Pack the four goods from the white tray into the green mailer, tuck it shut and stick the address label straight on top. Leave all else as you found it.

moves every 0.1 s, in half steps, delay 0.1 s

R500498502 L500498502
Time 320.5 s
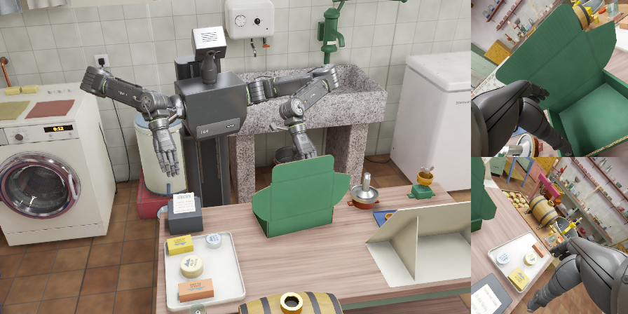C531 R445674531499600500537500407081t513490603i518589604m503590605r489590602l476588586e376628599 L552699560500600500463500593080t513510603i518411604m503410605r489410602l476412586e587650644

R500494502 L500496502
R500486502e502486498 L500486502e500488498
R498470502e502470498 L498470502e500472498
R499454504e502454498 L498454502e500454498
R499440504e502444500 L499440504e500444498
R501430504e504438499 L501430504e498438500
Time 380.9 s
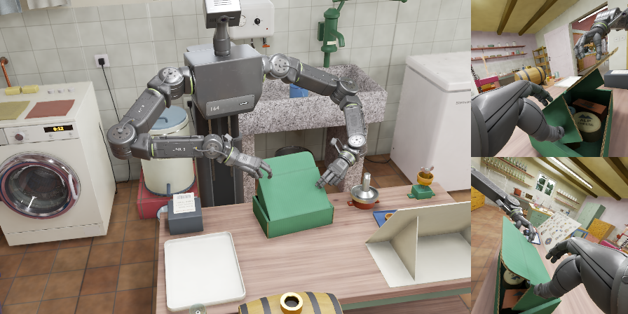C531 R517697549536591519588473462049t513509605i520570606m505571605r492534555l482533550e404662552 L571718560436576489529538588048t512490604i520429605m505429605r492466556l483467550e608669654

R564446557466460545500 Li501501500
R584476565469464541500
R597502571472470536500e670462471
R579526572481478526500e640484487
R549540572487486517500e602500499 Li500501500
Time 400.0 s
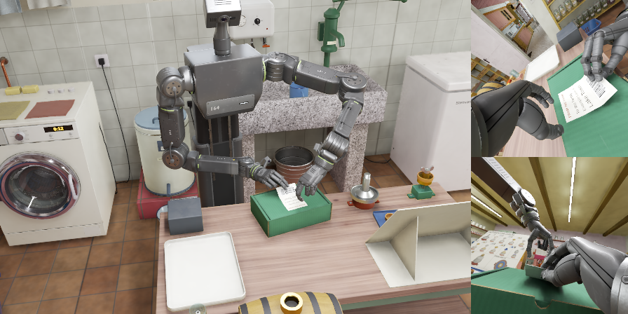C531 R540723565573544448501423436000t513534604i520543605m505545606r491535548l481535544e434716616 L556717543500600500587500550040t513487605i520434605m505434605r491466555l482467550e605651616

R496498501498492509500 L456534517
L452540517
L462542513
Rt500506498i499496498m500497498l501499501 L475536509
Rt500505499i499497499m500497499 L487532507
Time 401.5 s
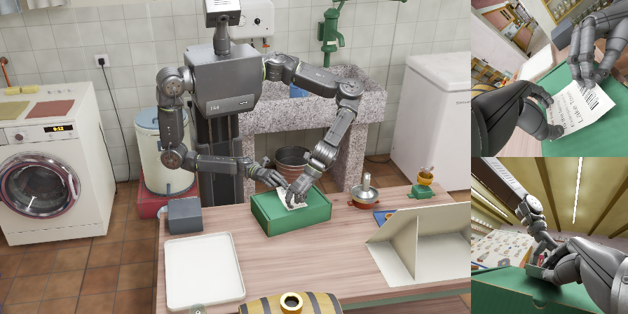C531 R540723565573547450507422437000t513534605i519543605m506545606r491535549l482534544e432715616 L548727545500600500587500550040t513488604i520435605m505435604r491466555l482467550e603656614

Rt500498500i500501500m500502500 Lt500499500
R498496500t500498500i500502500m500502500 Li501500501m501497502
R498496500t500497500i500503500m500503500
R498496502t500494500i500506500m500507500r500500501l500500501 Lt500498500
R496496509t500490499i500508500m500508499r500499504l500500502 Lm500496502
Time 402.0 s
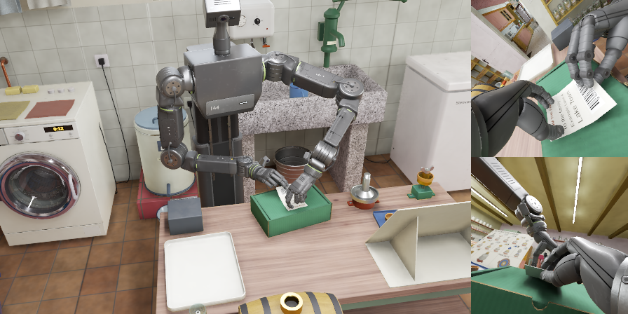C531 R539723565573547450507422437002t513531605i519546605m506547607r491535549l482534544e432715616 L548727545500600500587500550039t513488604i520435606m505436605r491466555l482467550e603656614

R491496518t500490499i501507500l500500503 Li500499500
R486494531t501493499r500499504
R476490543t502495500 Lm500495502
R458480555t504497500l500500501
R438468559r500500502l500500501 Lt499500500
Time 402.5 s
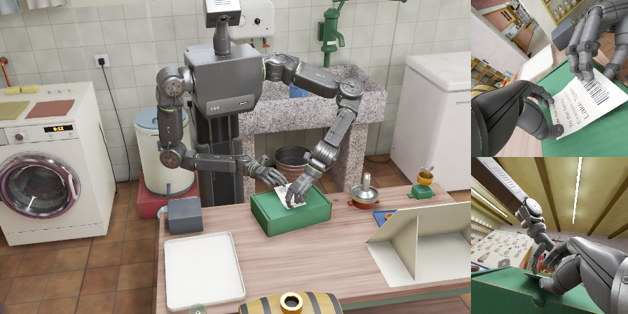C531 R537722569573547450507422437022t510520604i520554605m506555606r492534554l482534548e429715619 L548727545499600500587501550039t513486604i520434606m505435605r491466555l482467550e603656614

R414454549t504500501l500500501 Lm500495501
R397446534
R402450521t501502501 Lt500501500i500500499
R419458514t500503500
R449472508t499503500
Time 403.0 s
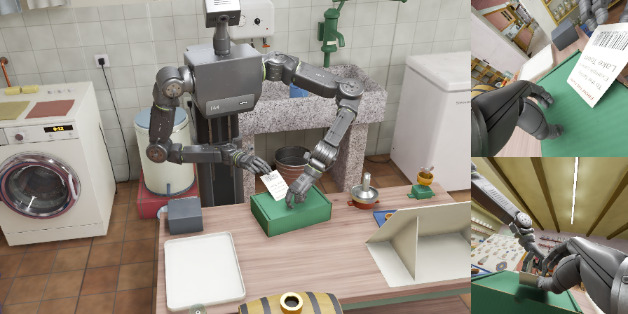C531 R522714577573547451507423437022t515520605i520554605m506555606r492534556l482534549e414712624 L548727545499600500587501550039t512486604i520434605m505435605r491466555l482467550e603656614

Rl501500501 Lm501494502
Rt499502500 Lt500501500
Rl500499501
Rt499501500
hold
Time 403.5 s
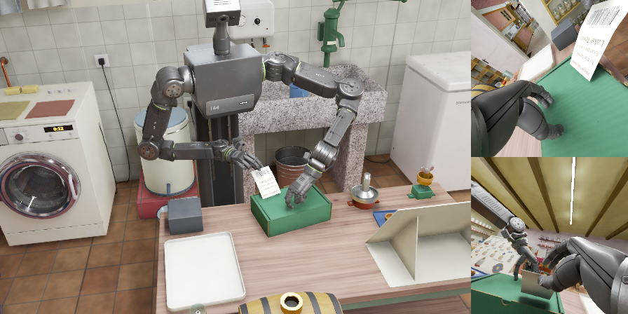C531 R516711578573547450507423437018t514524605i520554605m506555606r492534556l482534550e408709625 L548727545500600500587500550039t513486604i520434605m505435605r491466555l482467550e603656614

Rt499500499 Lm500494503
Rl501500500
Lm500493503
R500502500 L500510502
hold
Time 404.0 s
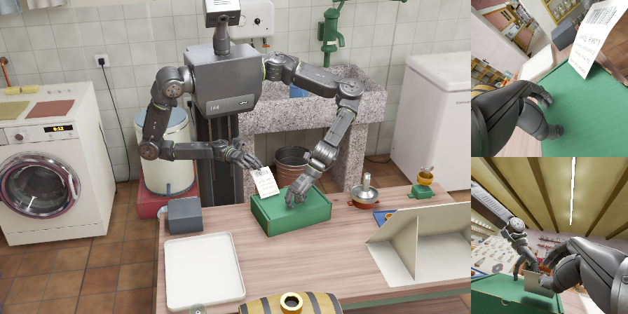C531 R516711578573547450507422437018t512524604i520554605m506555606r492534556l482533550e408709625 L548727545500600499587501550040t513487604i520434605m505435605r491466555l482467550e603656614

hold
hold
Rt500499501
hold
Lm500492503
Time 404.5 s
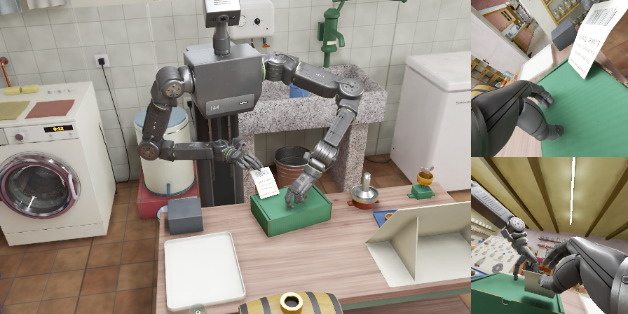C531 R516711578573547450507422437019t512523604i520554605m506555606r492534556l482533550e408709625 L548727545500600499587501550040t513487604i520434605m505435605r491466555l482467550e603656614

Lt500500501
hold
Rt500501500
hold
Lt500500499m501492502
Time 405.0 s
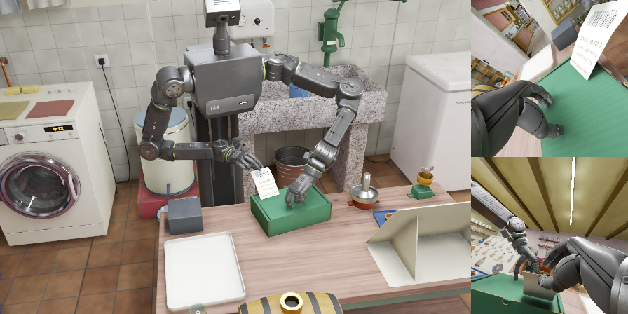C531 R516711578573547450507422437019t512523605i520554605m506555606r492534556l482533550e408709625 L548727545500600499587501550039t513487605i520434605m505435605r491466555l482467550e603656614

Lm501491502
hold
hold
hold
hold
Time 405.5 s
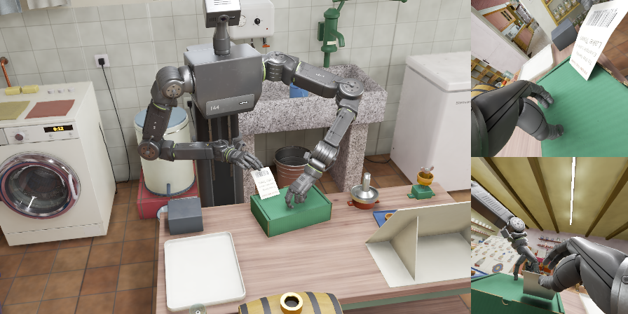C531 R516711578573547450507422437018t512524605i520554605m506555606r492534556l482533550e408709625 L548727545500600499587501550040t513487604i520434605m506434605r491466555l482467550e603656614

Rt500502500i500501501m500499500 L498506502
Rt500506500i500497501m500494500 L500490502
Ri500496500 L504472499
Rt500506500i500493500m500494500 L519454492m500492502
Rt500506500i500494500m500494500 L534444487m499502499
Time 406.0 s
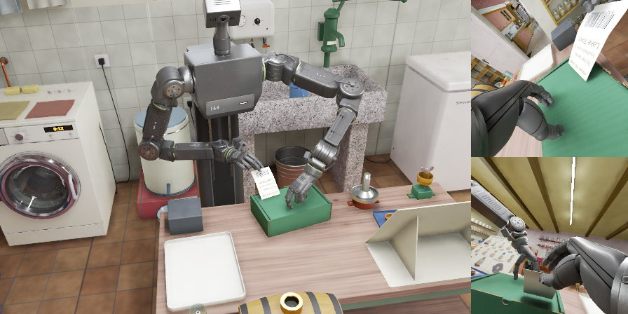C531 R516711577573547450507422437011t512528605i520552606m506551606r492534556l482533550e408709625 L548726545500600500587500550043t513487604i520434605m506428607r491466555l482467550e604655614

Rt500506500i499494500m500494500 L542448488m499507498
R500496500498500498500t500506499i499493499m500494499 L539460488m500507498
R511488492495502493500t500504498i499498499m500498498r500500499 L527476491
R526478479490504490500t501508496i499497498m499498497r500500497l500500498
R547474460487506486500
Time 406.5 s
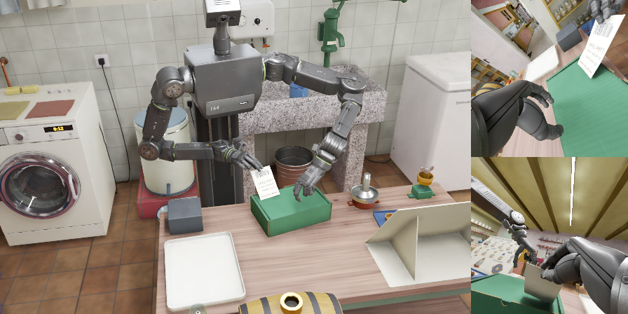C531 R517710577573546450506422438000t513534605i520545606m506544606r492534556l482533550e409710625 L555718543500600500587500550040t513487604i520434605m505434605r491466555l482467550e605652616

R569478444485506487500t501508497i499496498m499496498l501500498
R584488431488504490500r500500498l501500498 L500498502
R593498425489502494500t501507498r500500498
R593518433m500496499r500500498l500500498
R582538450i500496499r500500498l500500498
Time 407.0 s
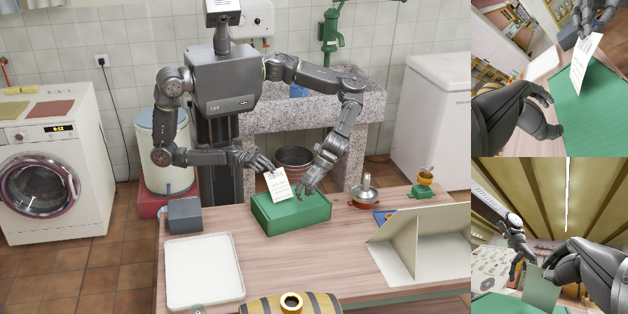C531 R530707566575535444498417445000t512535604i519545605m505544604r492534552l483533547e424714617 L556717543500600501587500550040t513487604i520434605m505434605r491466555l482467550e605652617

R555552477504500501500r500500498
R525556501509500502500
R503552518513500504500r500501498l500501498
R492550524515500505500
R490544524518500507500
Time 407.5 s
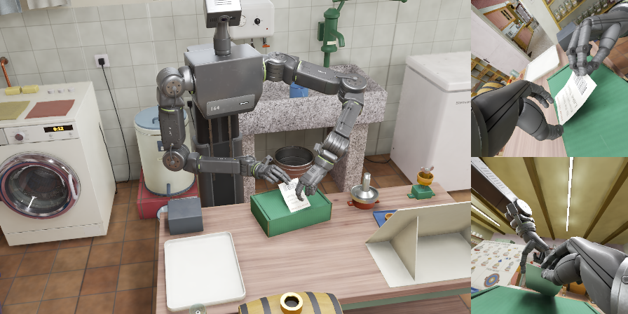C531 R541716561575536444498417444000t513535604i520544605m505544605r492534549l482533544e435715612 L556717543500600501587500550040t513487604i520434605m505434605r491466555l482467550e606652617

R492538522515500505500
R495526515511500504500r500501499l500501499
R496514509
hold
hold
